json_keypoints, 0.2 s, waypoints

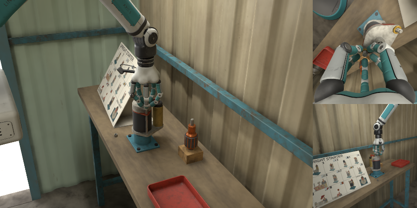R 619 157 207, 0 -1 -100, 99 -14 0, 28, tips 0 -21 147, 21 -6 146, 13 18 146, -13 18 146, -20 -7 146. Camera 132 -825 757, 42 78 -45, 88 -47 0
{"arm": {"points": [619.5, 157.6, 327.3, 595.5, 160.3, 207.4, 642.7, 153.5, 207.3], "thumb": [0.0, -21.4, 146.6], "index": [20.8, -6.5, 146.4], "middle": [12.8, 17.6, 146.3], "ring": [-13.1, 18.1, 146.2], "little": [-20.5, -7.0, 146.4]}}

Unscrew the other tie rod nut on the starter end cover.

{"arm": {"points": [619.2, 157.6, 327.2, 599.4, 170.4, 207.1, 639.4, 143.4, 207.4], "thumb": [0.0, -21.8, 146.9], "index": [21.6, -6.4, 146.4], "middle": [13.4, 17.5, 145.9], "ring": [-13.1, 17.9, 146.2], "little": [-21.0, -7.1, 146.5]}}
